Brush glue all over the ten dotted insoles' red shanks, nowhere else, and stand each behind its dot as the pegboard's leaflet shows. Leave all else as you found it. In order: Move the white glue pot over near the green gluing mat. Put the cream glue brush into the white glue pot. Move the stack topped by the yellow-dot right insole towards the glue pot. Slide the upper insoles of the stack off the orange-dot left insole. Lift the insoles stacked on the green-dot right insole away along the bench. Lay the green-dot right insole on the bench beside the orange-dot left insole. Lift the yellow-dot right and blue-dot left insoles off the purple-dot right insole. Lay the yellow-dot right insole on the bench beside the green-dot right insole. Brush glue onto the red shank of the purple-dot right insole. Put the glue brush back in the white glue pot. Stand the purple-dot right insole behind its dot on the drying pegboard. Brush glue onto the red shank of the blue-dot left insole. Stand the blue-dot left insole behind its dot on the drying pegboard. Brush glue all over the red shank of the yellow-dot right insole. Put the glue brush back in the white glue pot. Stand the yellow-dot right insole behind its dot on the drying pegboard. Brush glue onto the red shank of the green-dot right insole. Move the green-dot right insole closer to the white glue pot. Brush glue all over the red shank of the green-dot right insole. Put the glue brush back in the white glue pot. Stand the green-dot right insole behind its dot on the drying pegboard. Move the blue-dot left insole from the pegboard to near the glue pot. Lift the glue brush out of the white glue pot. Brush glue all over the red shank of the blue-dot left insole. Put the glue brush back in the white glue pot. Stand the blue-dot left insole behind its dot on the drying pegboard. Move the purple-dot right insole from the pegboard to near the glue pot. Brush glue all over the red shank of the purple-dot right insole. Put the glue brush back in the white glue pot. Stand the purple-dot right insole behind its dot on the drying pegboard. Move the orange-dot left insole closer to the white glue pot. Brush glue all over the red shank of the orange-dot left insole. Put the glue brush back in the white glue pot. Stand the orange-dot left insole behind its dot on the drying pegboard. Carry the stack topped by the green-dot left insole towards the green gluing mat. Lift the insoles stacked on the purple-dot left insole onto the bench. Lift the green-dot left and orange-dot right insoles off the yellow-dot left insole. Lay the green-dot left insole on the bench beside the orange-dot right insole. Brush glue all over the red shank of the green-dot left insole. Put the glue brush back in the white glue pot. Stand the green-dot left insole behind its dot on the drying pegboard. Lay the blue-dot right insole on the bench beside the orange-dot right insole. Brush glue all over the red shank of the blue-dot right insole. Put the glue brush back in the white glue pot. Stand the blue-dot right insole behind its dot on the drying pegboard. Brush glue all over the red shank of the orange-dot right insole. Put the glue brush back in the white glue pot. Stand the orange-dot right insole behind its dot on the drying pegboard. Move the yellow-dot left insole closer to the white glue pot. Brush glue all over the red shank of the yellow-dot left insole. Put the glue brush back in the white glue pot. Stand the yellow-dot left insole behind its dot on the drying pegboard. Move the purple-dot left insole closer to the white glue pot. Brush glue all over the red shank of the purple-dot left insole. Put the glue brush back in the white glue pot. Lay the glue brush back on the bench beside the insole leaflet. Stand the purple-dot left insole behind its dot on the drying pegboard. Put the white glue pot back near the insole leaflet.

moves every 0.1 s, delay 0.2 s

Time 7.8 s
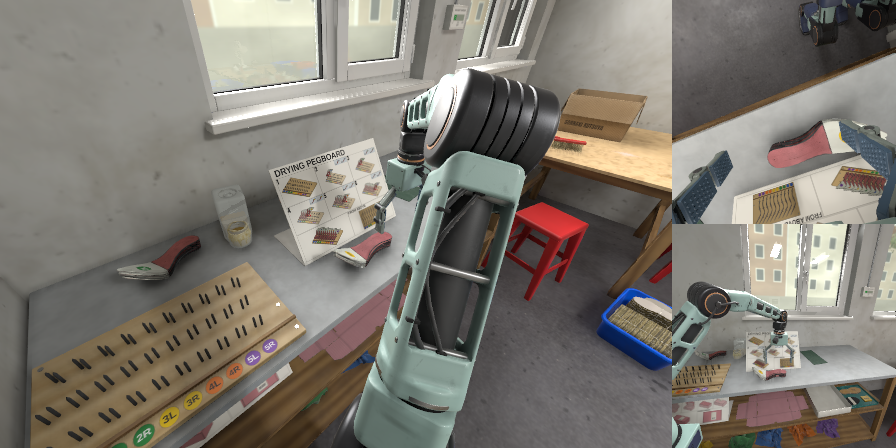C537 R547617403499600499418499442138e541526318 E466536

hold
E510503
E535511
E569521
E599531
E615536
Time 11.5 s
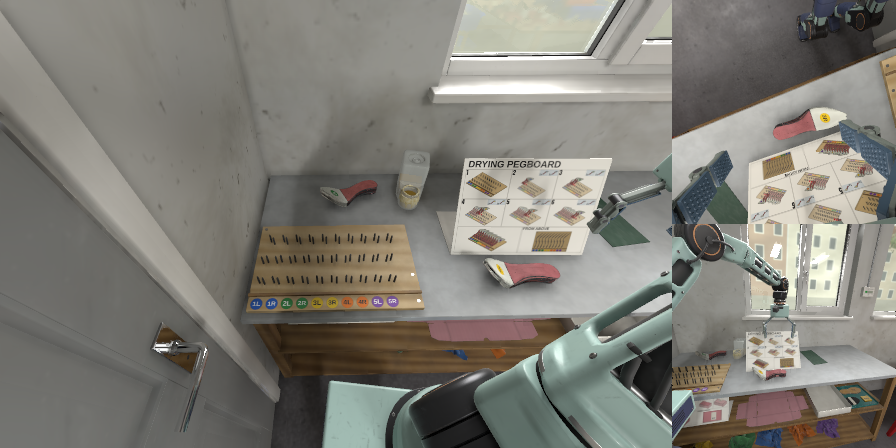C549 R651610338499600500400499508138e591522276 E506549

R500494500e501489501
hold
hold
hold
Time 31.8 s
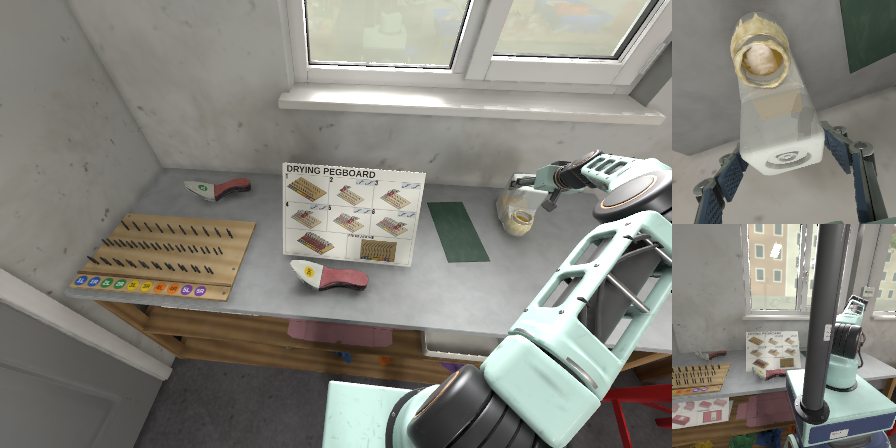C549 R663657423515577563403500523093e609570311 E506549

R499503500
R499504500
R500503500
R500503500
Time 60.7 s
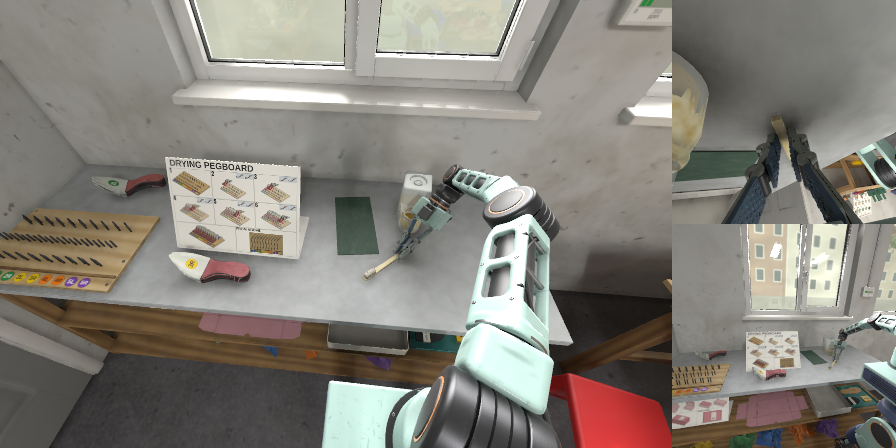C549 R557689381447574459561500421013e587595333 E506549

hold
hold
R500491500
R499482501499501499500
R498476502496508496500
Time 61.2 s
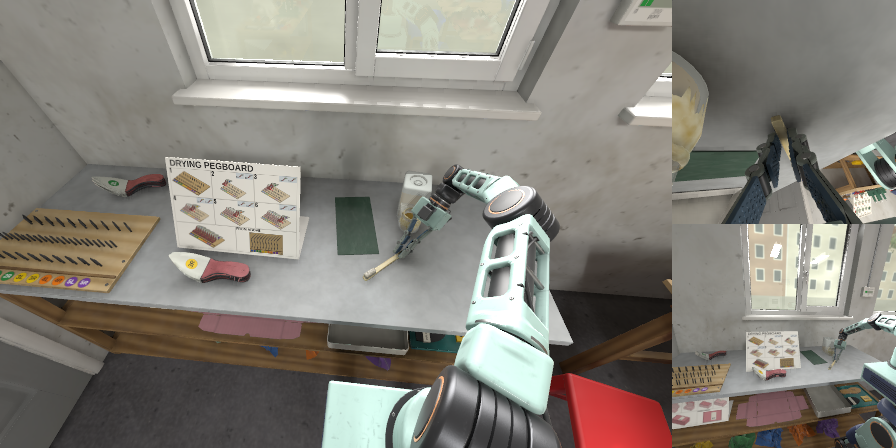C549 R557689381447574459561500421013e587595333 E506549

R495476502492516494500
R494478503488522492500
R492481505486526490500
R491483506486527490500
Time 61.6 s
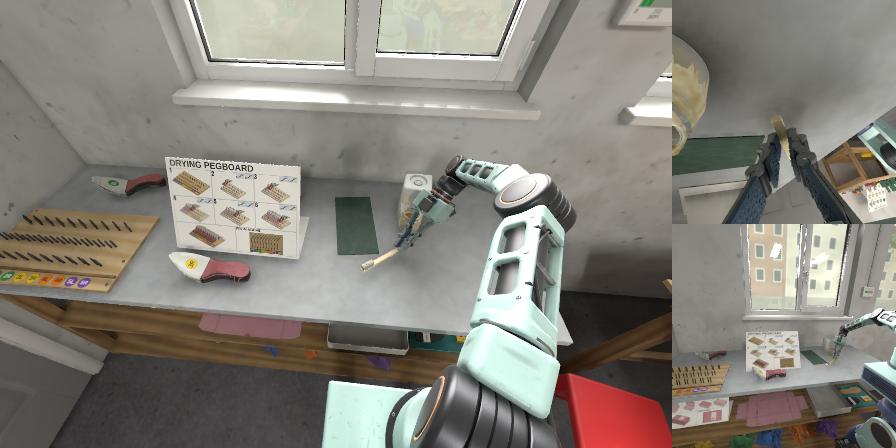C549 R556680382446575461550492414013e589586331 E506549

R491483504485527491500
R492482504485527491500
R492482505485527492500
R491482505484528492500
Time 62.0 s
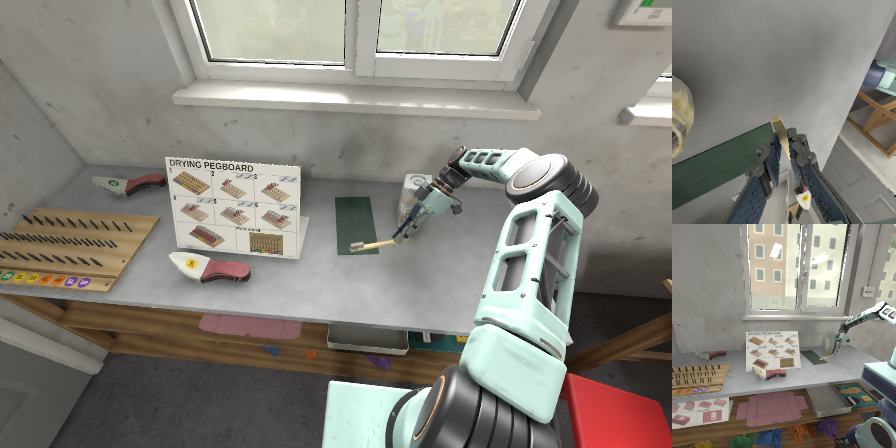C549 R552672384443576467510467406013e588576330 E506549

R492483505484528493500
R492483505484528493500
R492483505484527494500
R492482505484527494500
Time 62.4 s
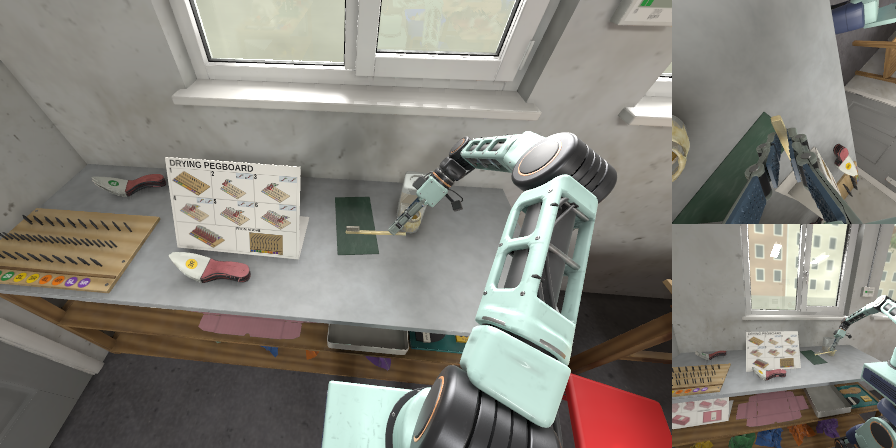C549 R549665386441576473472449419013e586566328 E506549

R491482505484528495500
R492482505484528495500
R492483505484528496500
R491483504483528497500
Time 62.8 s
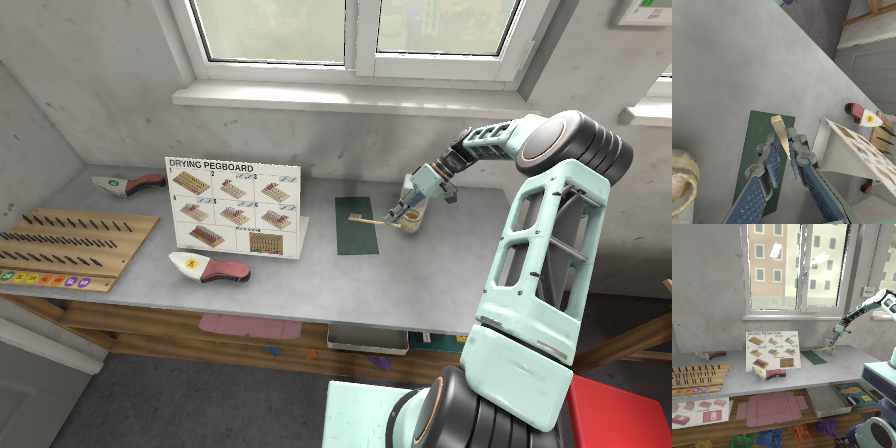C549 R545656388439577481434437458013e582557327 E506549

R492483504483528497500
R492483505483528497500
R492483505483527498500
R492482505483528499500
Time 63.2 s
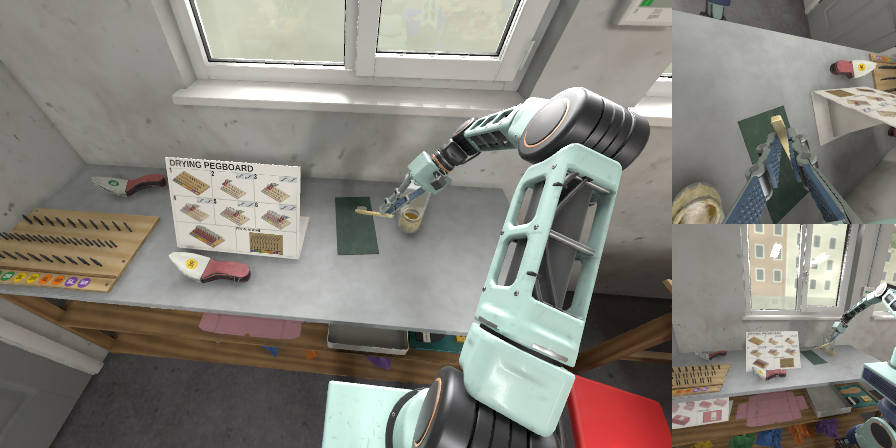C549 R542649390437577488422437506013e578549324 E506549

R492482505483528500500
R491482505483528500500
R491483505483527500500
R492483505483527501500
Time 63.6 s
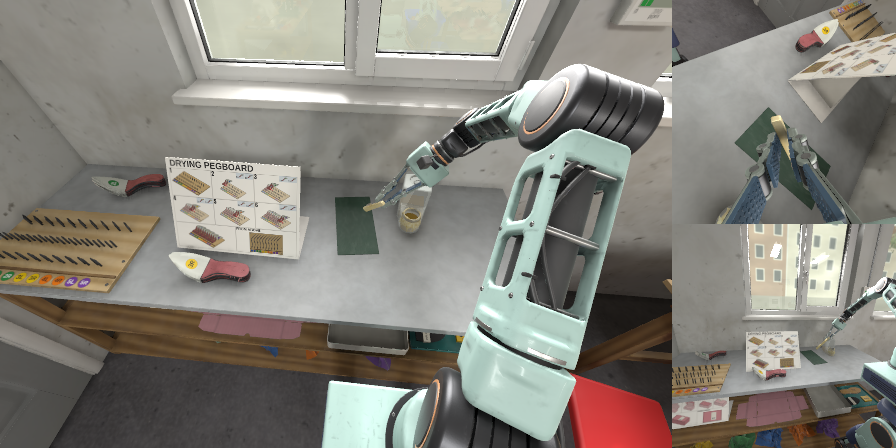C549 R538641393435576495434448553013e573542322 E506549

R492483505482528502500
R492482504482528502500
R492483504482527502500
R492483505483526503500
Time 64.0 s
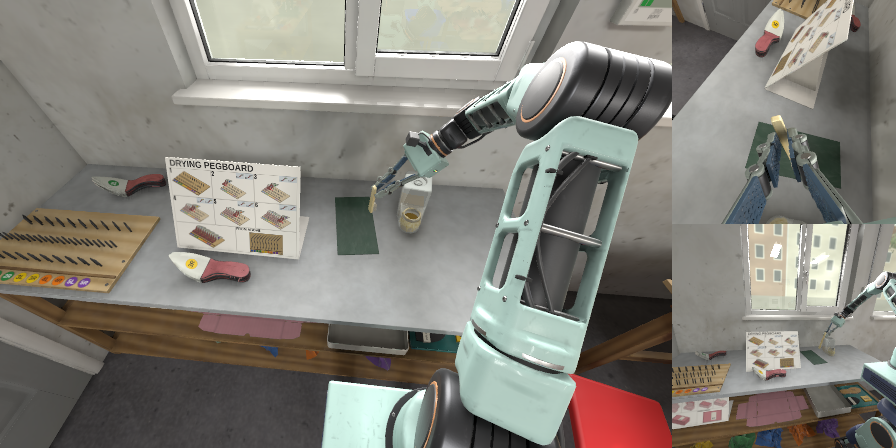C549 R534634395434575502464467587013e568536319 E506549

R492484505484525504500
R494488504488519503500
R496492502492512502500
R499496501496506501500
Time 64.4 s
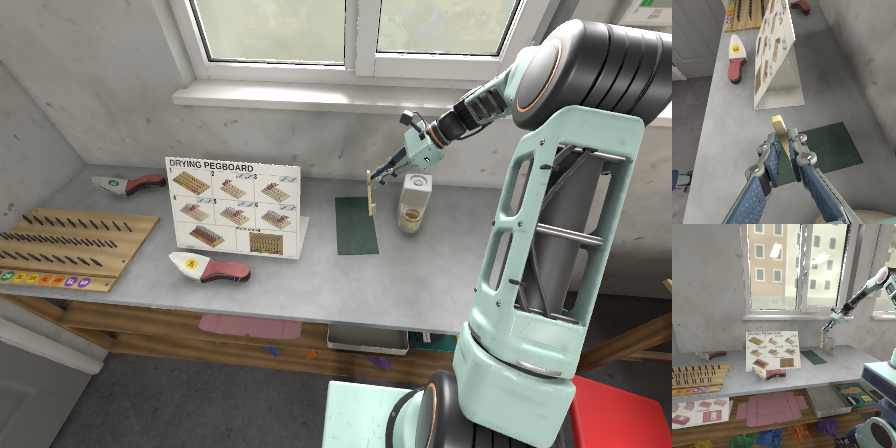C549 R531626397434574508504492600013e563531315 E506549

R500499500499502500500
hold
hold
hold
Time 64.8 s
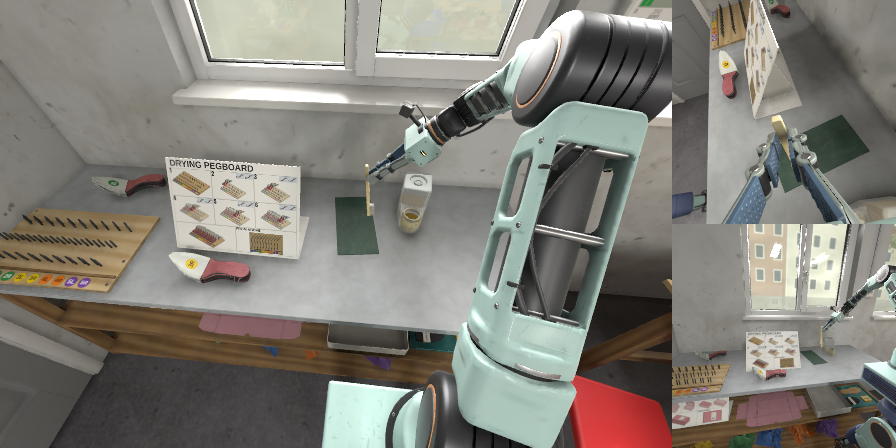C549 R530624397434574511515500599013e561529314 E506549

B500497500
B500492500
B501486500
B501481500
B501477500
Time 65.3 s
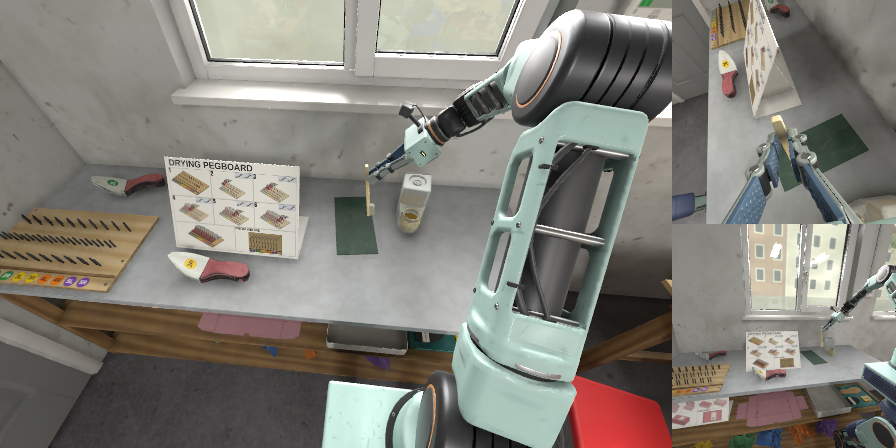C549 R530624397434574511515500599013e562529314 E506549

B501473500
B501469500
B501466500
B501465500
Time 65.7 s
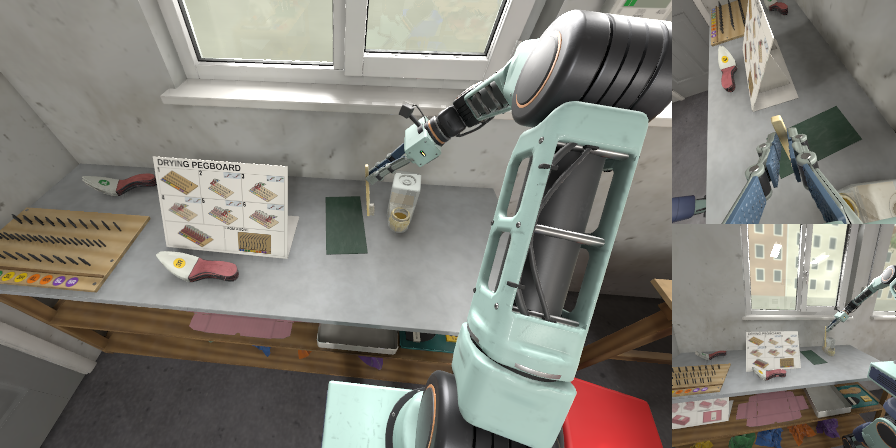C549 R530624397434574511515500599013e562529314 E506549

B502465500
B502465500
B502466500
B501468501
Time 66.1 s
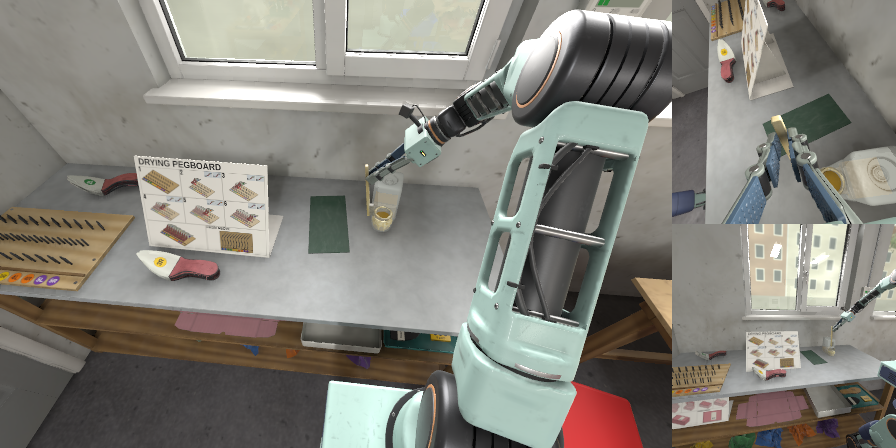C549 R530624397434574511515499599013e561529314 E506549

B501471501
B501474500
B501478500
B501482500
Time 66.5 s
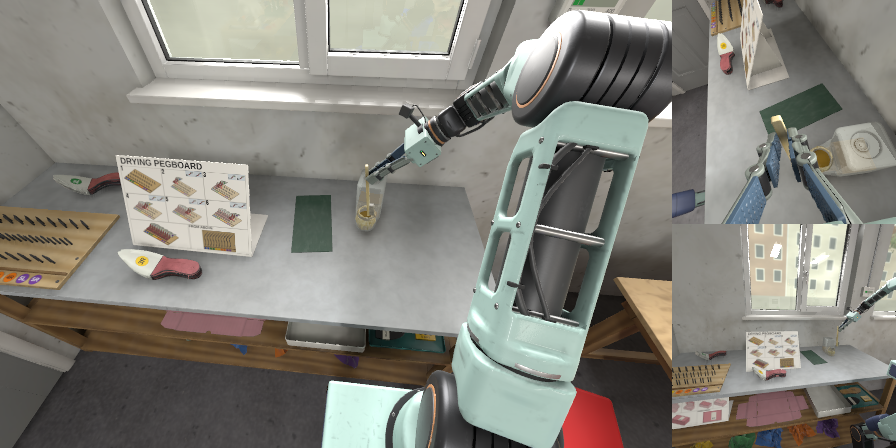C549 R530624397434574511515500599013e561529314 E506549

B500488500
B500493500
hold
hold
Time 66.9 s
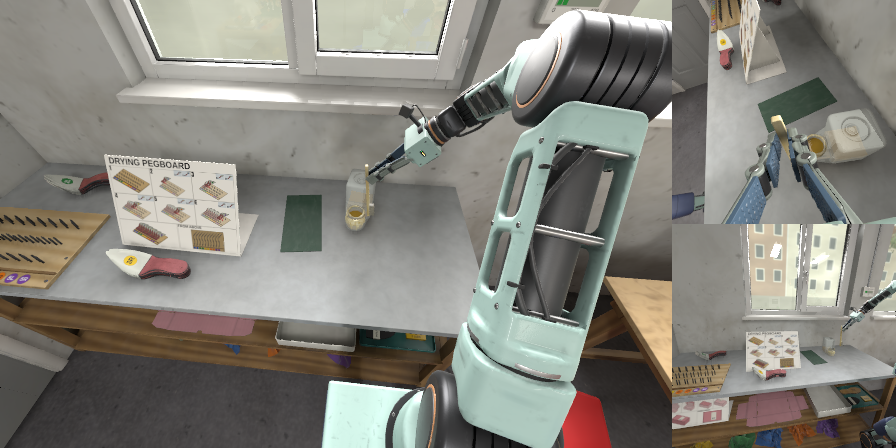C549 R530624397434574511515500599013e561529314 E506549

hold
hold
hold
R503504505501500505500
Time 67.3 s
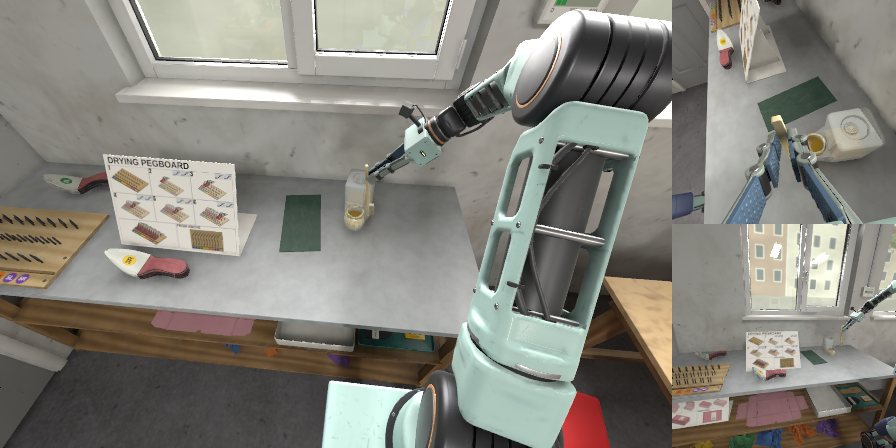C549 R530624397434574511515500599013e561529314 E506549

R505507511502500510500
R508511517502501514500
R508513520502501517500
R508514521503501518500
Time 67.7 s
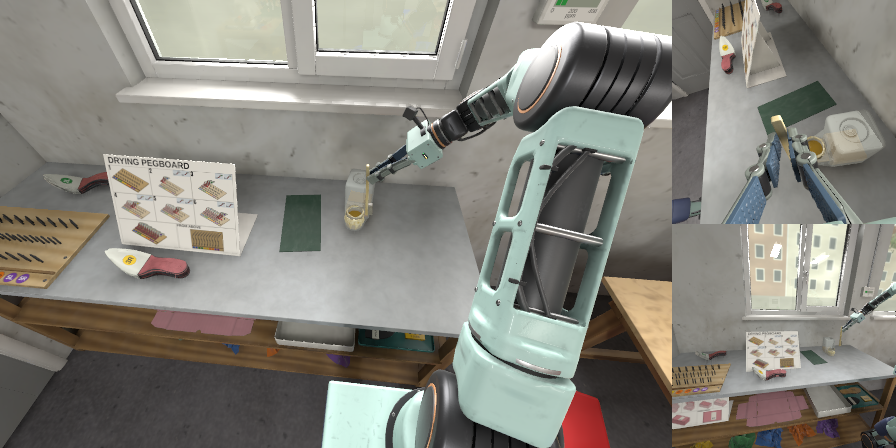C549 R531625400429569511515500599013e565533317 E506549

R509514520503501517500
R506516514503501513500
R502521509502501508500
R499523504501501504500
